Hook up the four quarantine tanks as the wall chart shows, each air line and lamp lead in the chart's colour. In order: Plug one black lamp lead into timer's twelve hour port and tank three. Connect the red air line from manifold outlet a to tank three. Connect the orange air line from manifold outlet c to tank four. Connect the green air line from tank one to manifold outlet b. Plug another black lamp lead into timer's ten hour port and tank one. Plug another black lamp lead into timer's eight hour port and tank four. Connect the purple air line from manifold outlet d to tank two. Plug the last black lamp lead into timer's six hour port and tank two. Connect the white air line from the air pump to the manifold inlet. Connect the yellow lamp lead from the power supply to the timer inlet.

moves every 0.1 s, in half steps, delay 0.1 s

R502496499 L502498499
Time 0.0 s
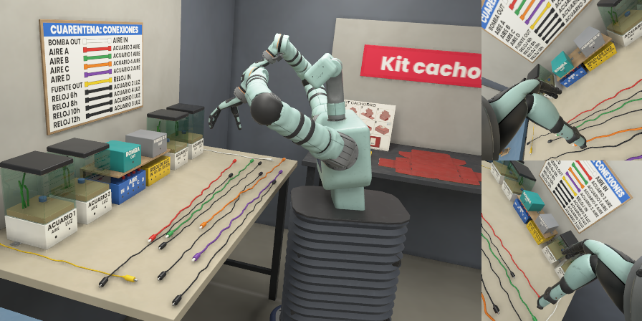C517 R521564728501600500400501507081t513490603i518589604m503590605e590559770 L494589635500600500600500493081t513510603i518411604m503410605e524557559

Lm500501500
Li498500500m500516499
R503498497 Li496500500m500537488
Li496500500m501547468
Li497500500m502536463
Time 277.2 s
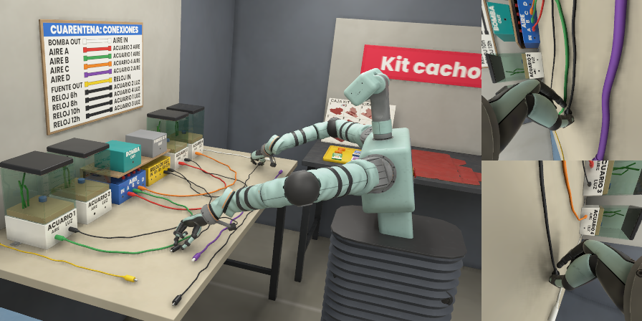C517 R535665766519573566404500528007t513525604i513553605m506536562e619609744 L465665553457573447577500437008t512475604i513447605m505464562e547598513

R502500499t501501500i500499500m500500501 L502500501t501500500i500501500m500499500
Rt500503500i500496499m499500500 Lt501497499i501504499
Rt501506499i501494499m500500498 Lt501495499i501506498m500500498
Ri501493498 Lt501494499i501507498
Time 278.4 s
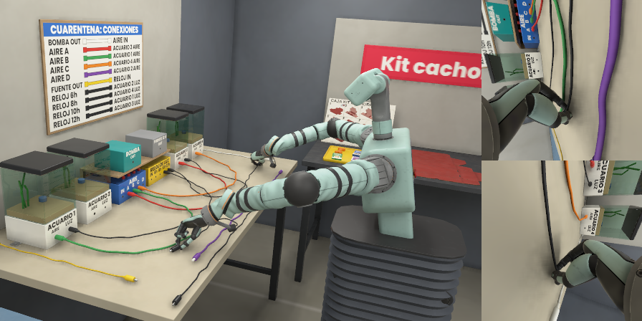C517 R535666766519573566404500528000t513532603i514548604m506537555e619609744 L465666553457573447577500437000t513469603i514453604m505463555e547598513

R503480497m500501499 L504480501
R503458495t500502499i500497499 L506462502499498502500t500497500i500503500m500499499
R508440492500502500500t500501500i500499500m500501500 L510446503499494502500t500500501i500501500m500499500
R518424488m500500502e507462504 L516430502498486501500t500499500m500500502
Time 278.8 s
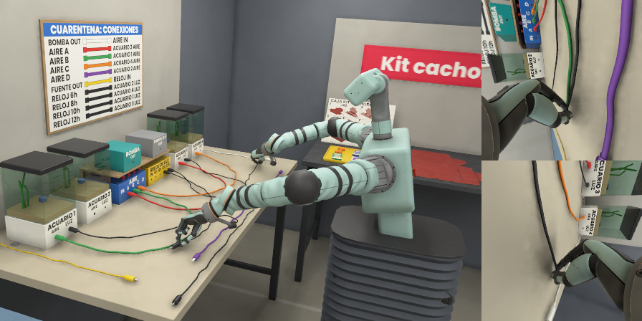C517 R535660765519573566404500528000t513532603i514547604m506537553e620605745 L466660553457573447578500438000t513469604i514453605m505463553e548595512

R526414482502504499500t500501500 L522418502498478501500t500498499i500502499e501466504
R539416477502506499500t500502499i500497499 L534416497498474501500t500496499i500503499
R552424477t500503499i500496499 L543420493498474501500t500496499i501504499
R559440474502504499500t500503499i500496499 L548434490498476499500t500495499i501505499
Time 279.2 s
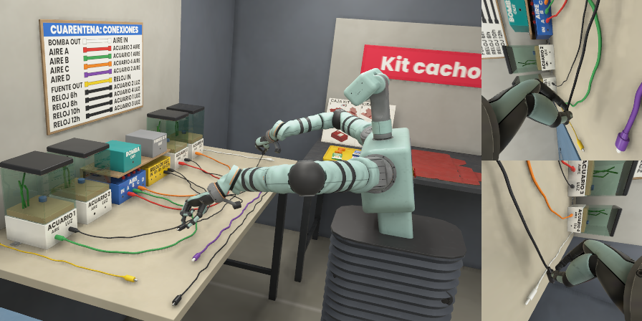C517 R542642761521572566405500530000t513533603i514546604m506537555e627595746 L472643553465572440587501451000t513469604i514453605m505463555e551587511

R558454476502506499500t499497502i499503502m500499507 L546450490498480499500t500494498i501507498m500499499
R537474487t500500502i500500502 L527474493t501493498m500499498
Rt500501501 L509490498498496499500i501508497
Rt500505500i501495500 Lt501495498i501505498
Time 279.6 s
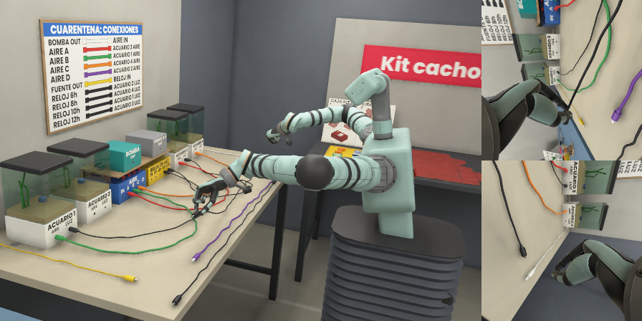C517 R551634757522571567405499532000t513532605i514547606m506536561e632592747 L479635551472571436592500461000t513469604i514454605m505462554e553585509

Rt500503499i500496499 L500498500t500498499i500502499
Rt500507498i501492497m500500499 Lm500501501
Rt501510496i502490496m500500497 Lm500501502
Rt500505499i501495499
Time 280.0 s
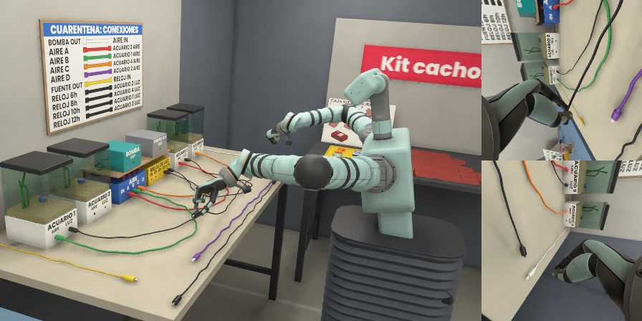C517 R551635757523571567405500533000t513535604i514543605m506536562e632592747 L479635551473571435592500461000t513470604i514453605m505463554e552585509

Rm500500497 Lm500500502
Rt500503499i500496499m500500498
R500502500498500501500t500502499i500498499
R498506501493500502500t500496500i499504500m500500502
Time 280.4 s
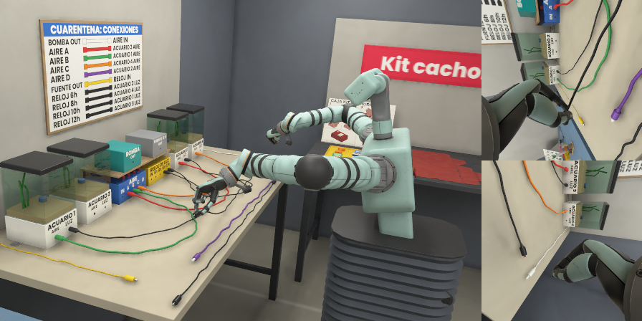C517 R551635757523571567405500533000t512535605i514544606m506536558e632592747 L479635551473571435592500461000t513470604i514453605m506463556e552585509

R490516506488498505500t500491500i498512501m500500504
R485528510481496507500t500491499i498515501
R482536512475496508500t500493500i499511500
R478540513471496509500i500504498
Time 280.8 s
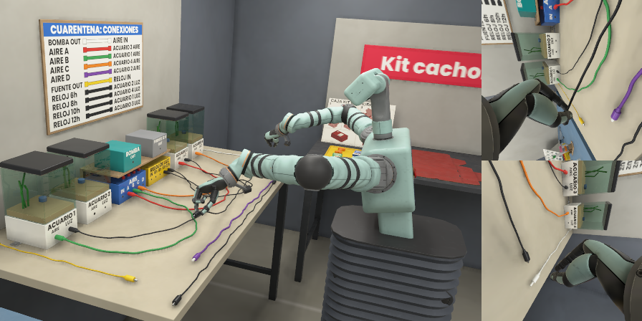C517 R548640759519579558405500531006t512527604i513553607m506536562e633594747 L479635551473571435592500461000t513470604i514453605m506463556e552585509

R480536513473496509500
R483530510477496508500
R486524507482498506500
R490520506486498505500
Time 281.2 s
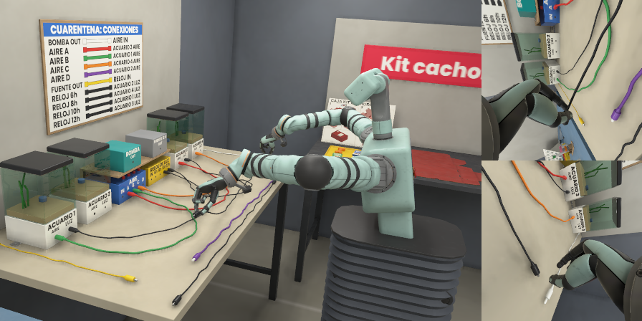C517 R543649761513590542404500529009t512524605i513554605m506536562e632596747 L479635551473571435592500461000t513470604i514453605m506463556e552585509

R495512505491498504500
R497506503495498503500
R499502502498500501500
hold
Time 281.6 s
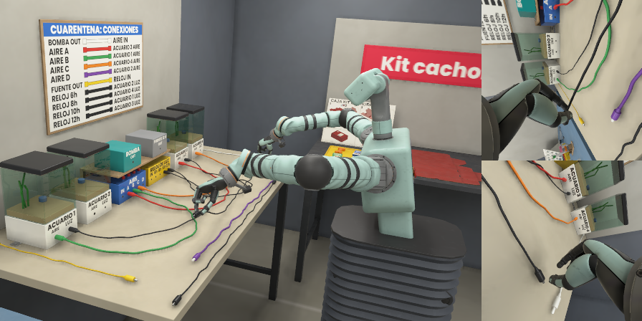C517 R541652762511592537404500528009t512524605i513554605m506536562e632598748 L479635551473571435592500461000t513470604i514453605m506463556e552585509

hold
hold
hold
R502500499502500501500
R501504496506500500500
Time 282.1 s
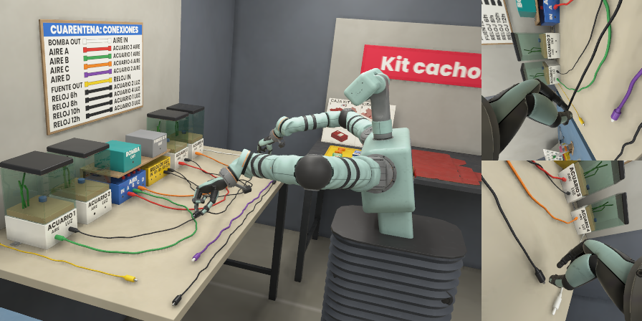C517 R541653762511592537404500528009t512524605i513554605m506536562e632598748 L479635551473571435592500461000t513470604i514453605m506463556e552585509

R499508496511500497500
R499514496518500494500
R501516496520500495500
R501516496520502495500
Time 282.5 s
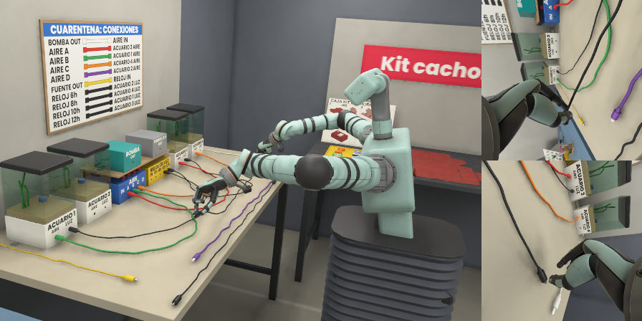C517 R541656762514587547404500528009t512524605i513554605m506536562e629600747 L479635551473571435592500461000t513470604i514453605m506463556e552585509

R501516496518502494500
R499514496518500494500
R501512496516500496500
R501512496514500495500
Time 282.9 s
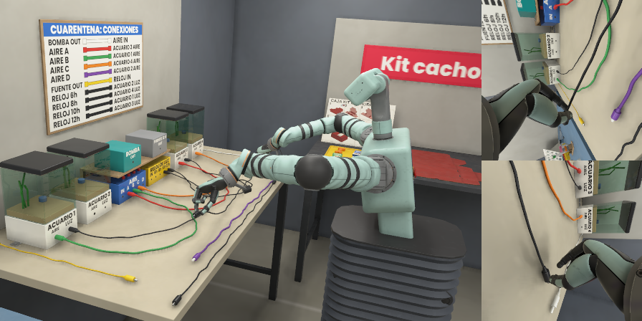C517 R541660761517579558404500529009t512524605i513554605m506536562e626604746 L479635551473571435592500461000t513470604i514453605m506463556e552585509

R501510498513500497500
R501510498511502497500
R503512497507500498500
R502514499504500499500
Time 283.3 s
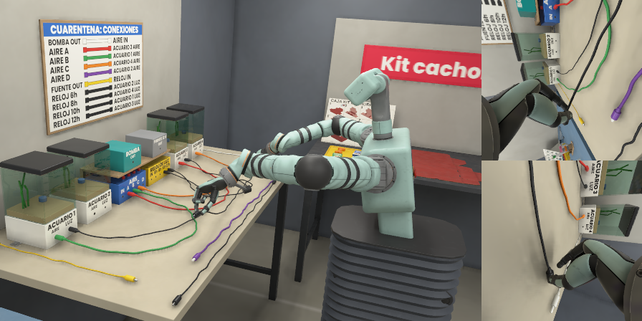C517 R541662761520574564404500529009t512524605i513554605m506536562e623606746 L479635551473571435592500461000t513470604i514453605m506463556e552585509

R502514499
R502512499t500503500i500498500
R502506501t500505499
R502502501t501509498i501493498m500500498
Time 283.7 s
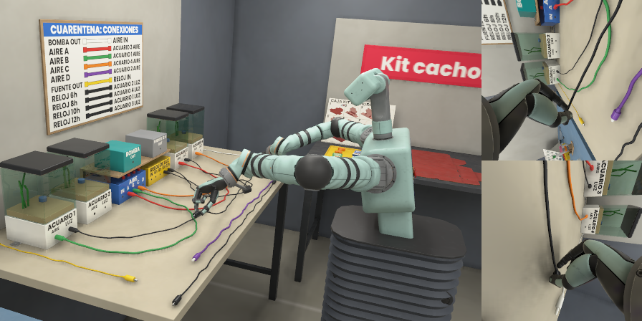C517 R541666761520573565404500529007t512526605i513553605m506536562e623608745 L479635551473571435592500461000t513470604i514453605m506463556e552585509

Rt501502500i500499500m499500500
R502500499t501503499i501496499
Rt501506498i501494498m500500498
Rt501507498i501493498
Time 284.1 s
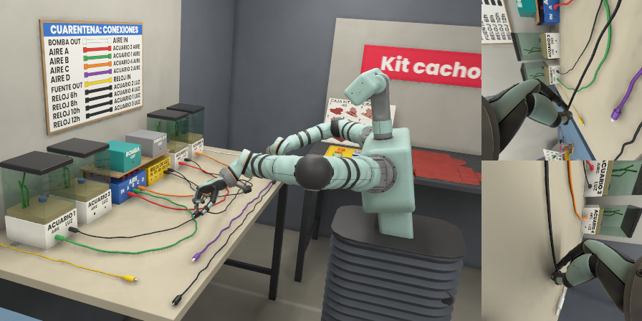C517 R541666761520573565404500529000t513531603i513550604m505536561e622608745 L479635551473571435592500461000t513470604i514453605m506463556e552585509

hold
Rm500500497
hold
Ri501494498m500500497
Rm500500497
R502498501
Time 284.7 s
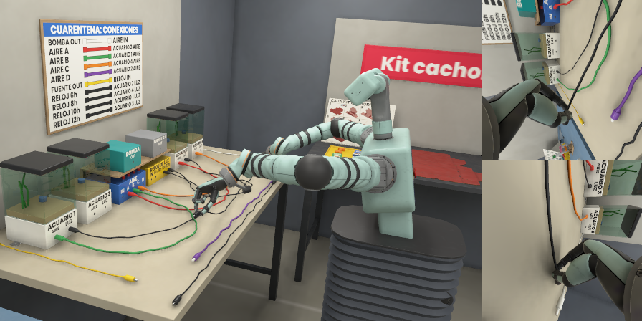C517 R541666761520573565404500529000t513533603i513549604m505537556e622608745 L479635551473571435592500461000t513470604i514453605m506463556e552585509

R502490499m500500498 L504496501
R503476497m500501498e498484499 L505494503
R503450495t500502499i500497499 L507490504
R507428489502502501500t500499500i500499500m500501500 L510488501500498500500
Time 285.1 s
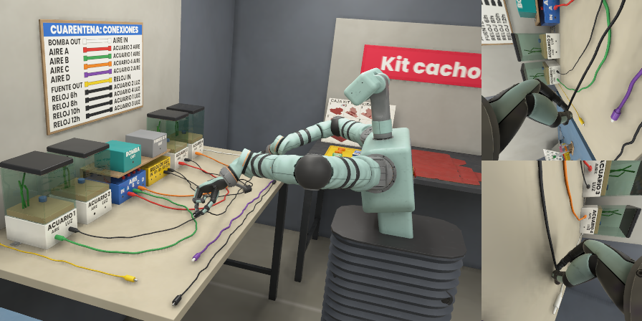C517 R541662761520573565404500529000t513533603i514548604m506537554e623607745 L479635552473571435592500461000t513470604i514453605m506463556e552585510

R516414486502502499500m500500502 L514488495500496500500
R527404484502504499500t500501500 L517488492500494500500
R540412482502504499500t500503500i500498500 L515490490499494502500
R549426480502504499500t500504499i500497499 L512494487499496502500
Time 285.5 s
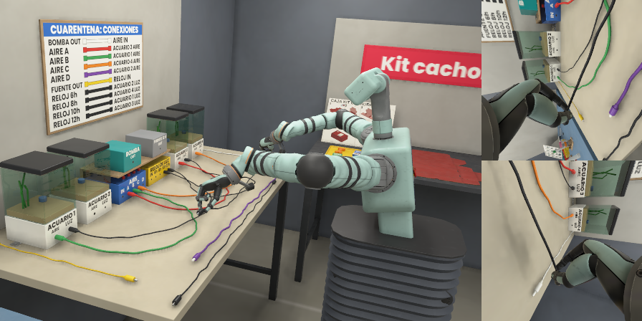C517 R546642757521572566405500531000t513532604i513549605m506537555e628596747 L482633550475571434593500464000t513470604i514453605m506463556e554584509

R550444484502504499500i501496499 L509496488500496500500
R545462487t501506498i501494498m500500499 L508496492
R532478490t501507498i501493498m500500498 L505496495500498500500
R520486493 L503496497
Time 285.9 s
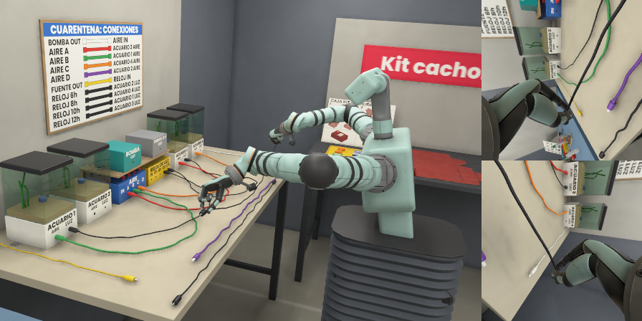C517 R555633754522571567405500532000t513533603i514548604m506537554e635591747 L484632548476571434594500466000t513470604i514453605m506463556e555583508

R511492497t501505499i501495499
Rt500502499i500498499 L502496499
Rt500502500m500500501
Ri500498499m500500502
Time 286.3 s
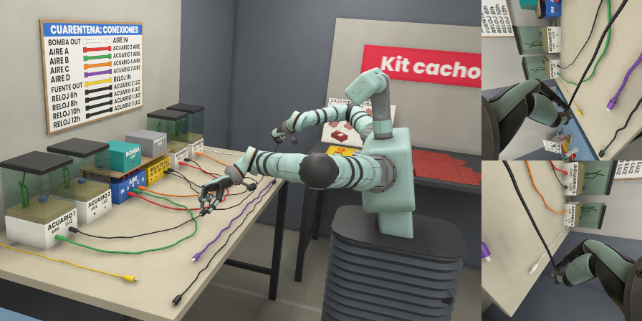C517 R556632754523571566405500533000t513532604i513548605m506537553e636590747 L484632548476571434594500467000t513470604i514453605m506463556e555583507

Rm500500503
Rt500503499
hold
hold
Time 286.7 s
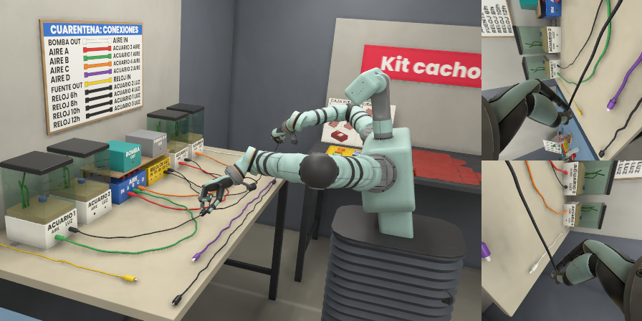C517 R556632754523571566405500533000t513532604i513548604m506537556e636590747 L484632548476571434594500467000t513470604i514453605m506463556e555583507

hold
hold
hold
hold
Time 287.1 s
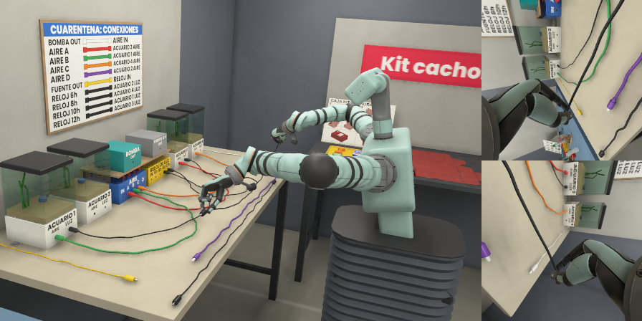C517 R556632754523571566405500533000t513532604i513548604m506537556e636590747 L484632548476571434594500467000t513470604i514453605m506463556e555583507

hold
B502499500
B508494500
B517486500
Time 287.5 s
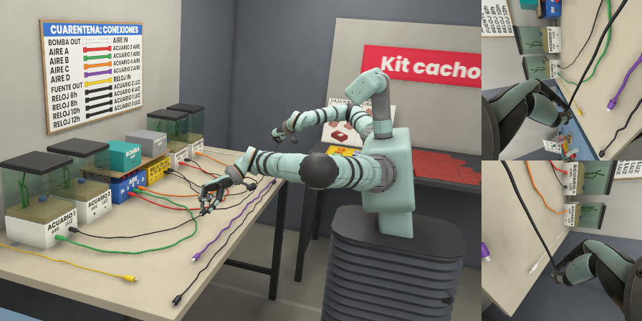C517 R556632754523571567405500533000t513532604i513548604m506537556e635590749 L483632549476571434594501467000t513470604i514453605m506463556e554583509

R498504508 B526479500
B534473500
R500504508500500500500 B540468500
B545464500
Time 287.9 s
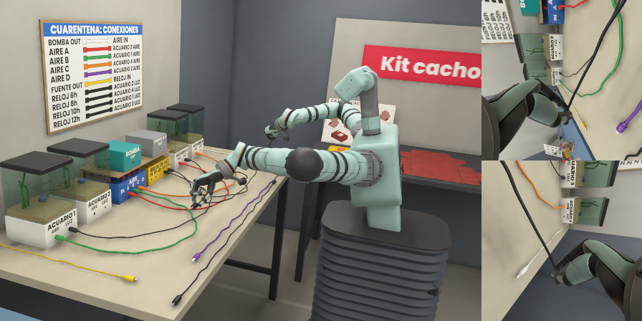C517 R545633771523571567406500533000t513532604i513548604m506537556e625590764 L473632565476571434594500467000t513470604i514453605m506463556e544584525

B548462500
B549461500
R502496499 B549461500
B547463500
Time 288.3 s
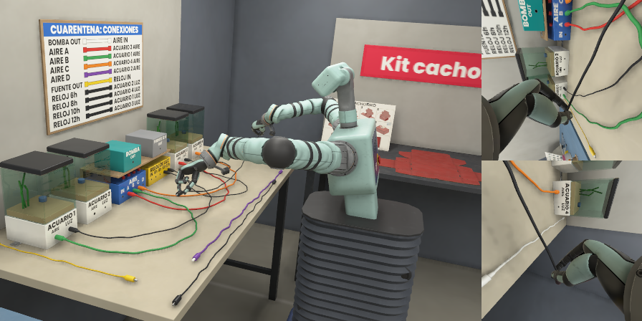C517 R531633794523571567405500533000t513532604i513548604m506537556e611590788 L459632589476571434594500467000t513470604i514453605m506463556e530583548

B542467500
B536472500
B528478500
B520484500
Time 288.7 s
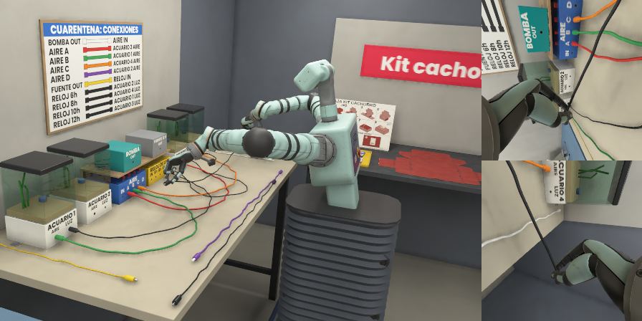C517 R520633812523571566405500533000t513532604i513548604m506537556e600590805 L447632607476571433594500467000t513470604i514453605m506463556e519583565

B511491500
hold
hold
hold
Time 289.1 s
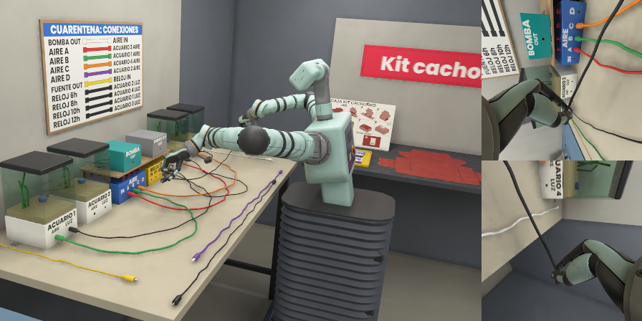C517 R519632815523571567405500533000t513532604i513548604m506537556e598590808 L446632609476571434594500467000t513470604i514453605m506463556e517583568

hold
hold
hold
hold
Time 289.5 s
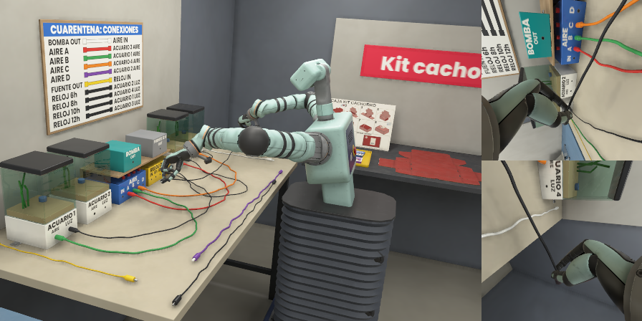C517 R518633815523571567405500533000t513532604i513548604m506537556e598590808 L446632609476571433594500467000t513470604i514453605m506463556e517583568

hold
hold
hold
hold
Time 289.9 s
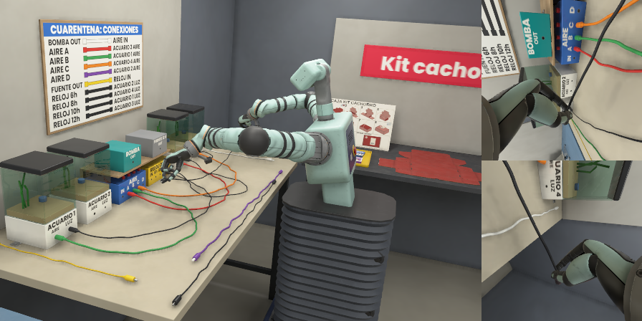C517 R518632815523571567405500533000t513532604i513548604m506537556e598590808 L446632609476571434594500467000t513470604i514453605m506463556e517583568

hold
hold
Le497516497
Le495532495
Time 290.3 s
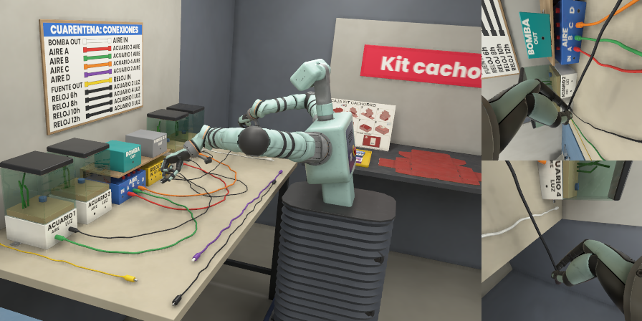C517 R518632815523571567405500533000t513532604i513548604m506537556e598590808 L446632609476571434594500467000t513470604i514453605m506463556e517585568

Le495532495
Le492534498
Le493534496
hold
